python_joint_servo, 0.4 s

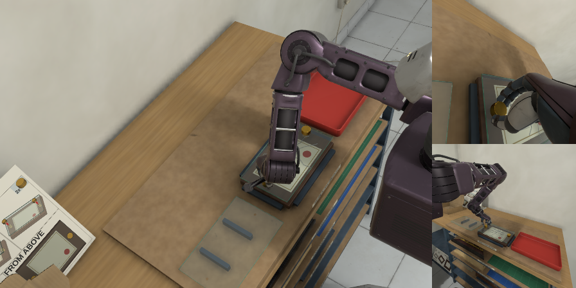R joints 102 2 -141 112 -118 73 -20, 433 -45 73, 0 0 -100, 77 -64 0, 21, tips 13 22 104, 20 55 105, 5 56 105, -9 36 47, -18 35 43. Torso joints 765. Base. Camera 11 494 1089, 47 -43 -77, -79 -59 -15
arm.servo_j([1.775, 0.028, -2.460, 1.961, -2.055, 1.272, -0.350])
arm.gripper.move(0.021)
arm.move_thumb(0.013, 0.022, 0.104)
arm.move_index(0.020, 0.055, 0.105)
arm.move_middle(0.005, 0.056, 0.105)
arm.move_ring(-0.009, 0.036, 0.047)
arm.move_little(-0.018, 0.035, 0.043)
torso.move(0.765)
base.move(0.000, 0.000, 0.000)

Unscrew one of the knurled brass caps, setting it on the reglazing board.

arm.servo_j([1.714, 0.399, -2.435, 2.133, -2.735, 1.006, -1.056])
arm.gripper.move(0.005)
arm.move_thumb(0.014, 0.041, 0.098)
arm.move_index(0.019, 0.046, 0.103)
arm.move_middle(0.005, 0.048, 0.102)
arm.move_ring(-0.009, 0.036, 0.048)
arm.move_little(-0.018, 0.034, 0.044)
